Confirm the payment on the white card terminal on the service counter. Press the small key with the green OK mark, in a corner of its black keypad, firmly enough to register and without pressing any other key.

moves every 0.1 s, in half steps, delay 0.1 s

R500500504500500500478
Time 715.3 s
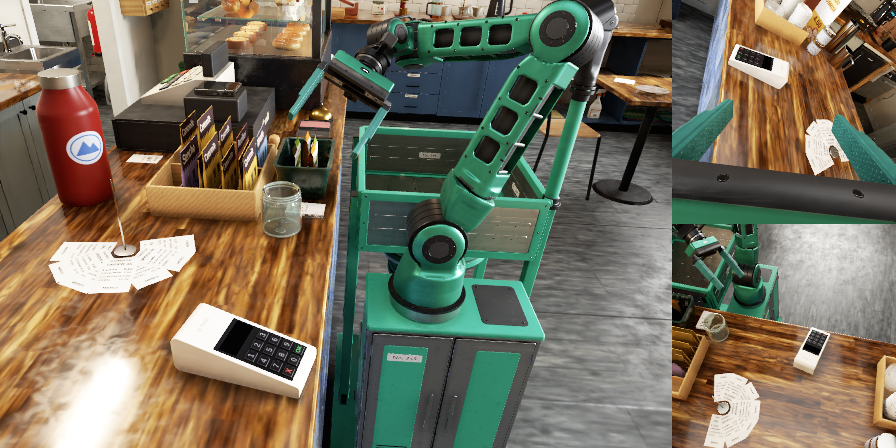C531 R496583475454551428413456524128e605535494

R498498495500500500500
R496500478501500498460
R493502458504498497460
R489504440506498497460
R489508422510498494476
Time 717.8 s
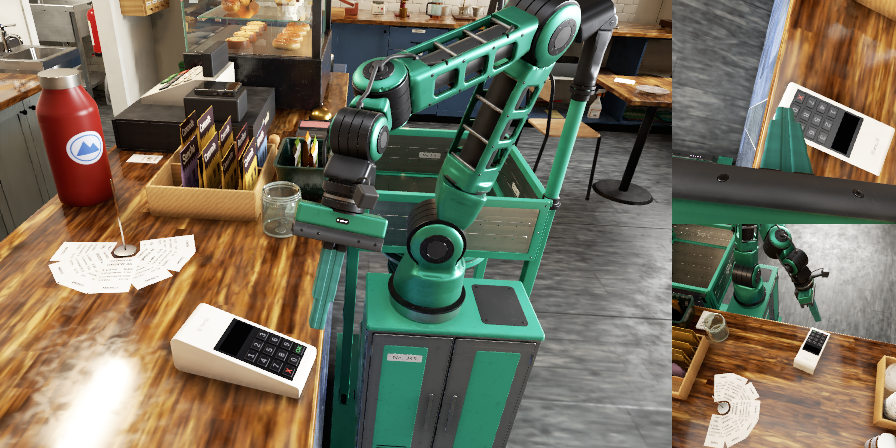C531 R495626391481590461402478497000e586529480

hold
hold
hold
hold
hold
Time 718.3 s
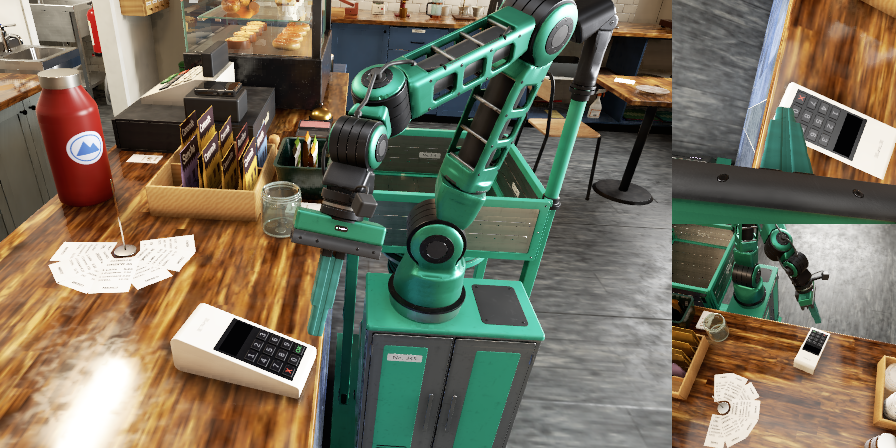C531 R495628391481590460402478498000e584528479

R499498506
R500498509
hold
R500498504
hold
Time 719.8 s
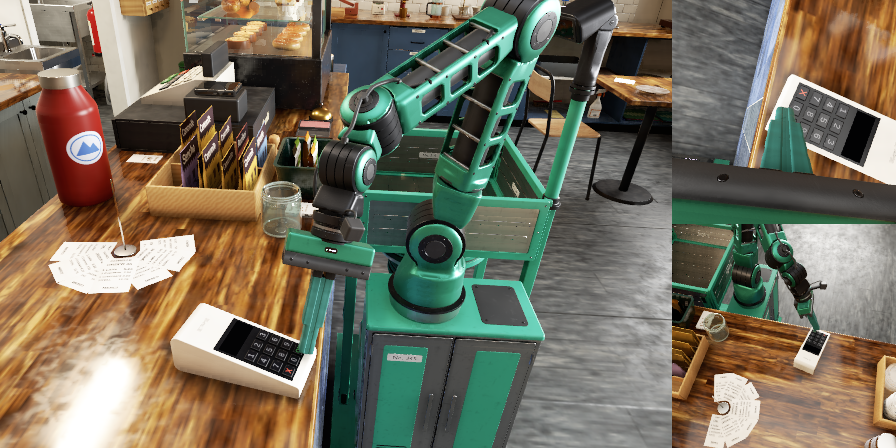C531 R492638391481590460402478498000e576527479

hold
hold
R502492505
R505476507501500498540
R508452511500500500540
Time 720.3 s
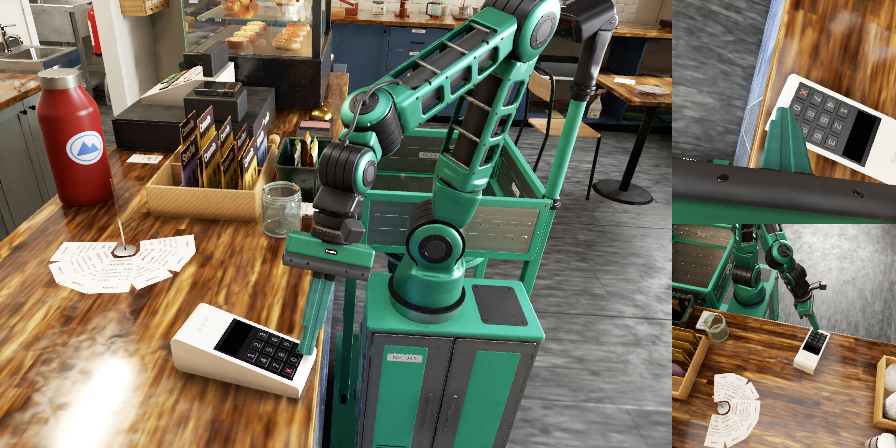C531 R492637391481590460403478498000e576527479

R511434517500500500540
R512420524501500498540e529506497
R510416528501500498540
R507424529500500500540
R507434529500500500540
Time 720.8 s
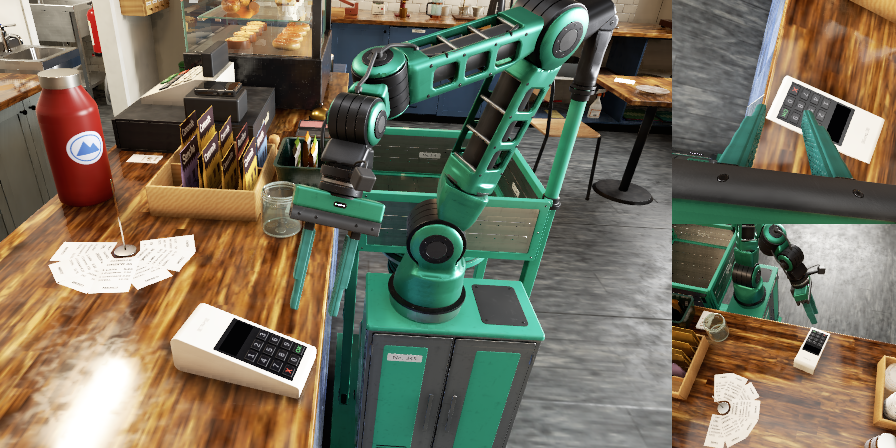C531 R495617397480590460403478498077e590530480

R506450523501500498540
R502464517501500498540
R501482512500500500512
hold
hold
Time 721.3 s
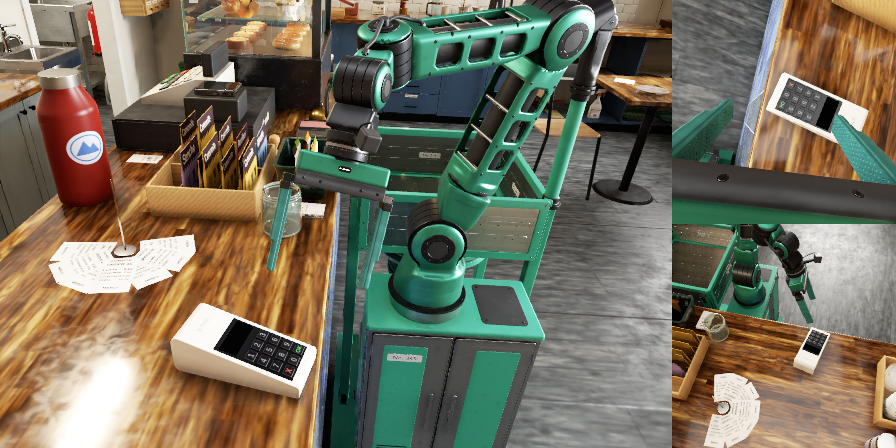C531 R496609400480590460403478498128e593531482

hold
R501498503
hold
hold
hold
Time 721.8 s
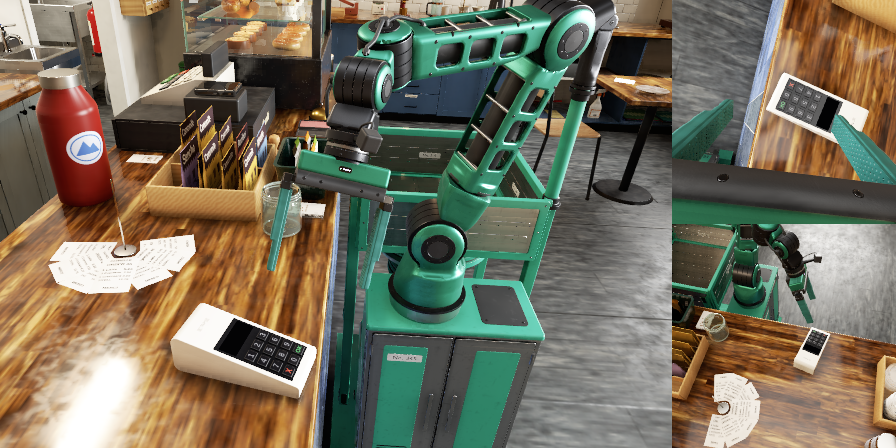C531 R496609400480590460403478498128e593531482

hold
hold
hold
hold
hold
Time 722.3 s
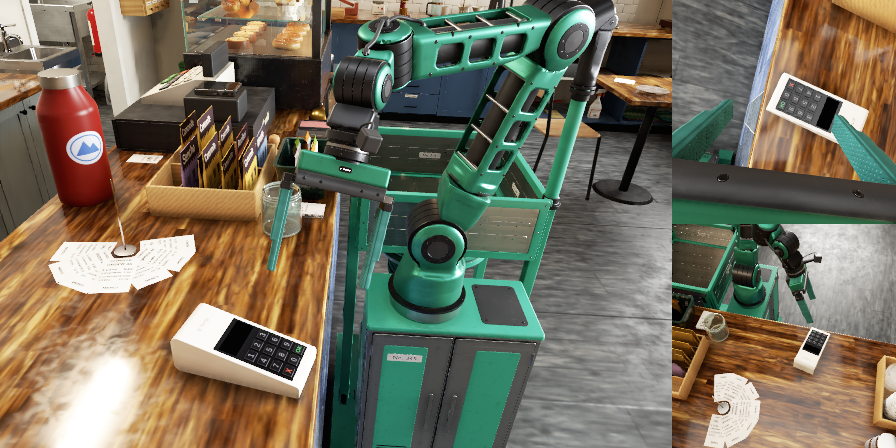C531 R496609400480590460403478498128e593531482

hold
hold
hold
hold
hold
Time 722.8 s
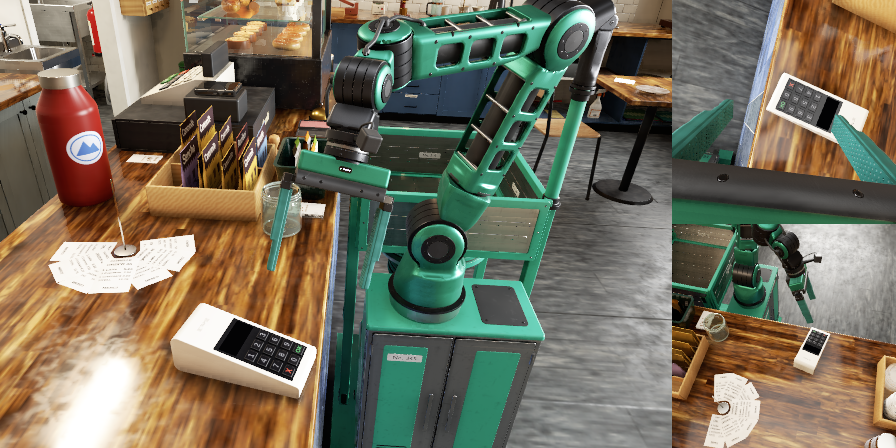C531 R496609400480590460403478498128e593531482

done
